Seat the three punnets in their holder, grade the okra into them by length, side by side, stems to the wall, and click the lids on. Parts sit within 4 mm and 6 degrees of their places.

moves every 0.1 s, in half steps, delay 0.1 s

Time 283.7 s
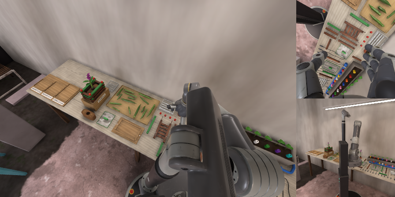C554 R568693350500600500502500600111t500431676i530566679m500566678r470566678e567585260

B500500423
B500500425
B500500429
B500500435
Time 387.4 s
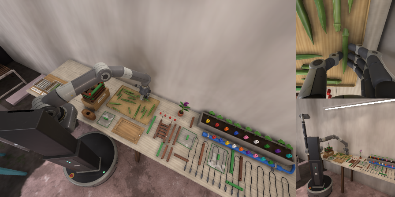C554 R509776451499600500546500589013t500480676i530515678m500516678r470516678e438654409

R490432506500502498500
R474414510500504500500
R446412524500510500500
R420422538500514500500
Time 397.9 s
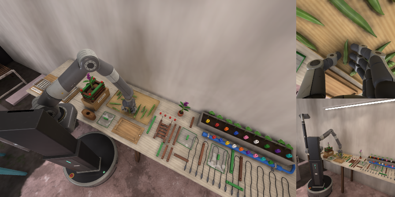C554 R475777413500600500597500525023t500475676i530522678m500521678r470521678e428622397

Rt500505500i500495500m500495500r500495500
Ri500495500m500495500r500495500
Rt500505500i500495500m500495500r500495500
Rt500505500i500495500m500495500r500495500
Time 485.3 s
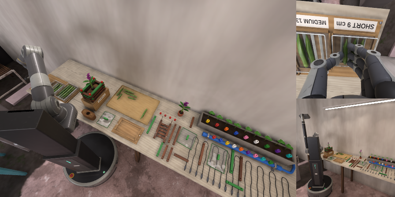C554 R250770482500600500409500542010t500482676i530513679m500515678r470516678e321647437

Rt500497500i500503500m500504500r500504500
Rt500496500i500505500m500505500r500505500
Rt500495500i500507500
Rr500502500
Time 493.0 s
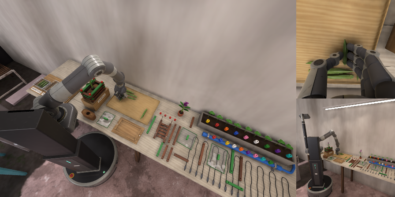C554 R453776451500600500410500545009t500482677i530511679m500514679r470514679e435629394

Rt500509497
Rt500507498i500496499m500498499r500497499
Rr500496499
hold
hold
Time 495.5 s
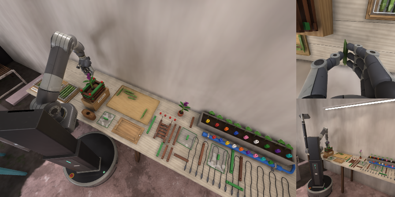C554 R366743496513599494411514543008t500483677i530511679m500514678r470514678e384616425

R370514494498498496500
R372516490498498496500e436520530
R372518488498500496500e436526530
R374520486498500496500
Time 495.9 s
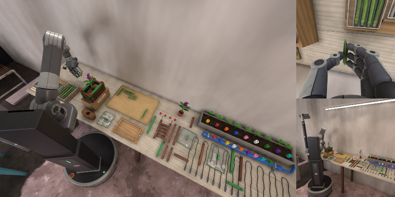C554 R337747493516598492411518542008t500483677i530511679m500514678r470514678e369620432

R372522482
R372522480498498498500
R374522480498498496500
R374522480498500496500e416544518
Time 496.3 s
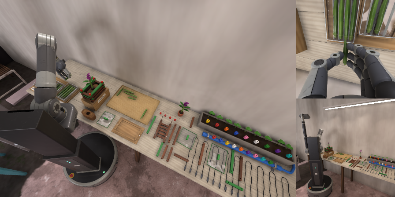C554 R309751489520598491411522541008t500483677i530511679m500514678r470514678e350627436

R374522480498500496500e416550514
R376522480498498496500e410554508
R374522480498498496500e406558502
R372522480500500496500e404564496
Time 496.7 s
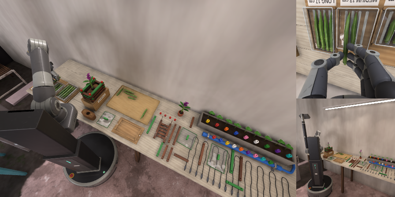C554 R284756485523597489412526540008t500483677i530511679m500514678r470514678e336636438

R376522480500500496500
R386524480
R418530486500498498500
R454538492
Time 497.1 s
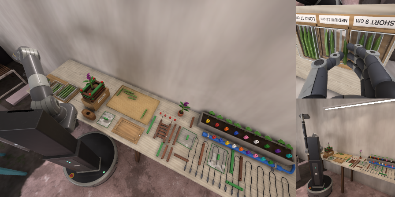C554 R256762480527596488413529539008t500483677i530511679m500514678r470514678e310655434

R480536498
R496528502
R502514502
R502504502
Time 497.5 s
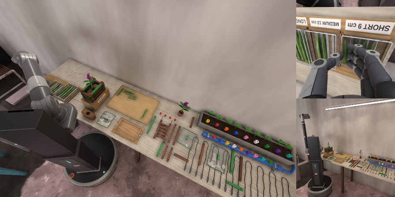C554 R254768479527596488413529539008t500483677i530511679m500514678r470514678e307660434

hold
hold
R500498500500502500500
Rt500505498r500497499
R500500500498502500500t500502500i500499500m500499500r500499500
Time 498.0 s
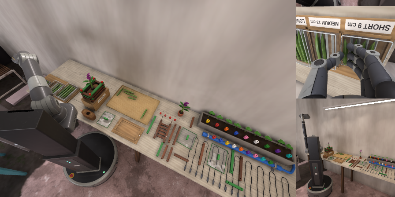C554 R254768479526596488413529540008t500483677i530511679m500514678r470514678e308661434

R500500500t500499500i500501500m500501500r500501500
Rt500498500i500502500m500502500r500502500
Rt500497500i500504500m500504500r500504500
Rt500496500i500505500m500505500r500505500
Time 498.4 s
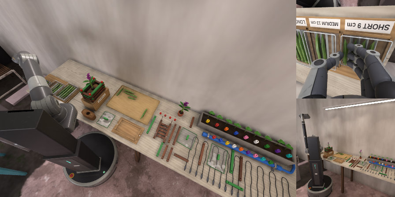C554 R254768479526596487413529540011t500481677i530513679m500515678r470516679e307661434

Rt500495499i500509499m500506500r500505499
Ri500507499m500503500
Rr500502500
hold
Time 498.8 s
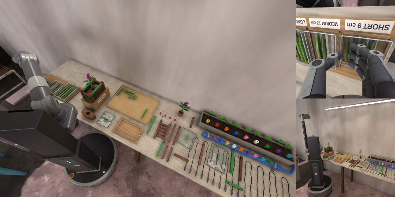C554 R254768479526596487413529540021t500477676i530520678m500521678r470521678e307661434

hold
hold
R500482500
R506466502t500497500i500503500m500504500r500503500
R536464510502506500500
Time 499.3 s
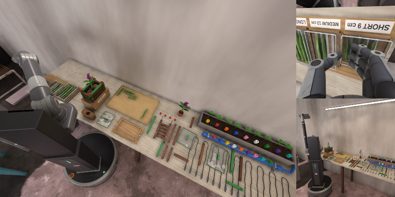C554 R254767479526596487413529540022t500476676i530522678m500521678r470522678e308660434

R570476522502514502500
R598486532502518504500e580454532
R614494538502520504500
R618498538500522504500
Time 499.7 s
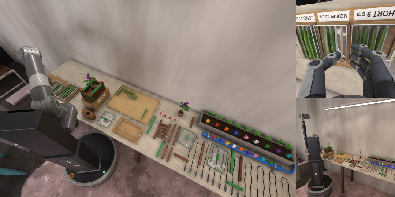C554 R267761484524596487417527548028t500473676i530525678m500525678r470525678e319650438

R620500538500522504500
R620500538502520502500
R620498536502520502500
R620500532502522504500e584480508
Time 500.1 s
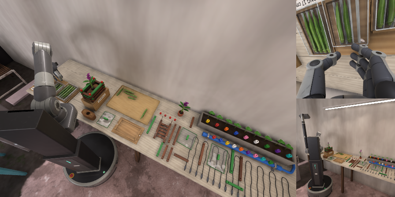C554 R294761493519597485425524561029t500473676i530525678m500525678r470525678e338642442

R622500532504522502500e582482504
R624500528504522502500e580484500
R622498524504522502500
R622498520504522502500
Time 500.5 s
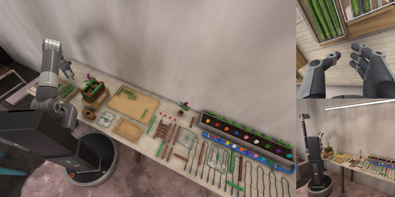C554 R321761500514598484435521573029t500473676i530525678m500525678r470525678e356638443

R624500514502522502500
R626500510502524502500
R624500504504524502500e576488482
R624498500504524502500
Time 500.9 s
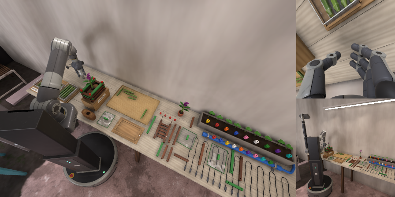C554 R348761504509598485449518584029t500473676i530525678m500525678r470525678e372635441

R624498494504522502500
R624500488504522502500
R624500484506524502500
R622500478506524502500
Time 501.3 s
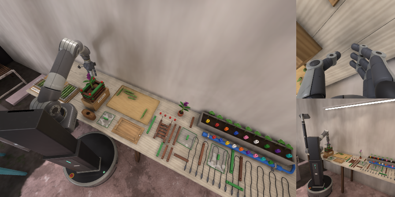C554 R376761503505599487465514592029t500473676i530525678m500525678r470525678e388632436

R622498472504524500500e564490464
R620498464504524500500
R618500458504522500500
R614500454504522500500
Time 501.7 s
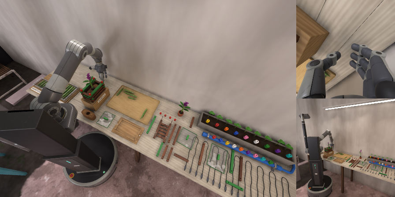C554 R403761497502599490483510598029t500473676i530525678m500525678r470525678e402629428

R610500448504524500500
R610500444504522500500
R608500438504522500500e552492448
R604500432504522500500
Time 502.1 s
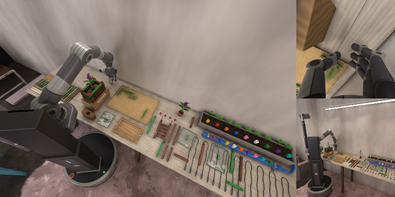C554 R428761486500600493500507600029t500473676i530525678m500525678r470525678e413627418

R602498428504520498500
R598498424504520498500
R594500420504520498500
R592502416504520500500
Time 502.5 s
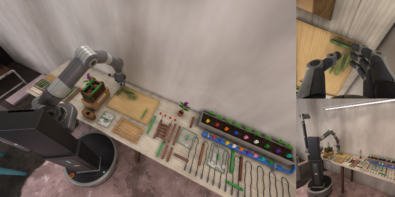C554 R451761471500600496516504599029t500473676i530525678m500525678r470525678e423625406

R588502414504520500500
R576504420502518498500
R560510434502512498500
R536520460502508498500e524514474
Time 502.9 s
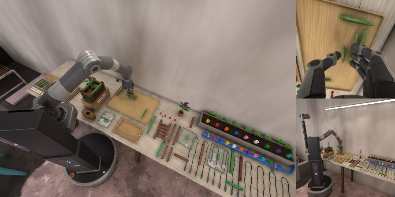C554 R470762453500600499531501595029t500473676i530525678m500525678r470525678e431624395

R516528482e518518492
R504520496
hold
hold
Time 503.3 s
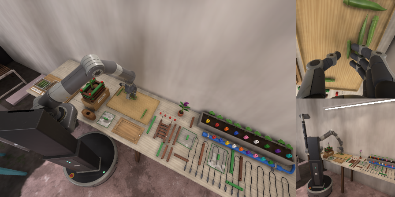C554 R476766447500600500534500594029t500473676i530525678m500525678r470525678e435626391

hold
R498522500
R496542500500502500500
R496538498
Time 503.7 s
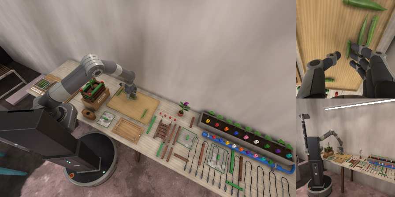C554 R475768447500600500534500594029t500473676i530525678m500525678r470525678e435627392

R498522498
R494510486500500500500
R490502476
R488500470
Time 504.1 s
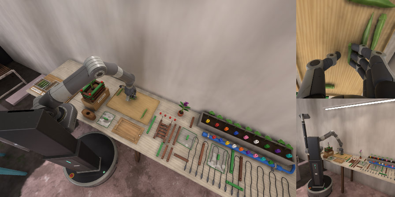C554 R474774445500600500535500594029t500473676i530525678m500525678r470525678e436629393

R488500470
R496496490
R504494510
R506500520
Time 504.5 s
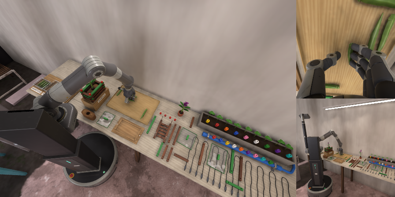C554 R473773441500600500535500594029t500473676i530525678m500525678r470525678e436628391

R506508520
R504516512
R502518504
R500512500
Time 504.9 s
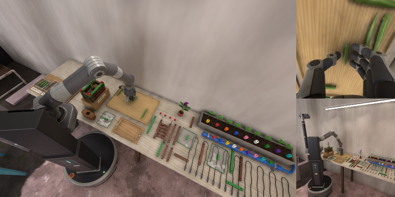C554 R474775445500600500535500594029t500473676i530525678m500525678r470525678e436630393

hold
hold
Rt500505500i500494500m500495500r500494500
hold
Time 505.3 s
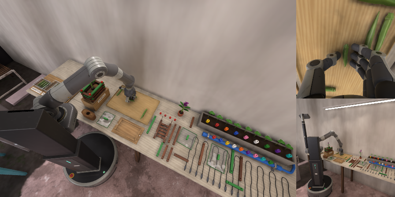C554 R474777445500600500535500594029t500473676i530525678m500525678r470525678e437631394

R500500500t500505500i500494500m500495500r500494500
Rt500505500i500494500m500495500r500494500
Rt500505500i500494500m500495500r500494500
Rt500505500i500494500m500495500r500494500
